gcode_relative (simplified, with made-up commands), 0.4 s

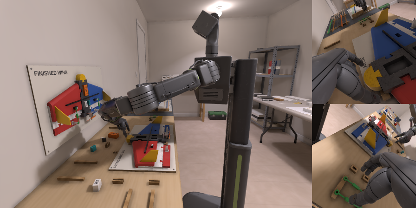R 481 -289 83, -1 0 -100, -25 97 0, 53, tips 13 4 105, 20 70 105, 5 70 105, -8 34 55, -18 33 50. L 492 200 69, -30 -11 -95, -32 95 -1, 47, tips 13 1 105, 12 -80 106, 6 -37 62, -8 -34 55, -18 -33 50. Base. Camera 51 915 426, 33 -92 -23, -94 -33 -3

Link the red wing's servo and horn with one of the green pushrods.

T1 G91 G1 X9.9 Y17.1 Z-20.7 A0.2 B-0.3 C-0.5 S35.7
T1 M100 (thumb) -0.5 9.5 0.0
T1 M100 (index) 0.0 -1.1 0.0
T1 M100 (middle) 1.0 -1.3 0.1
T2 G91 G1 X6.5 Y55.7 Z12.9 A1.6 B-3.8 C10.4 S47.2
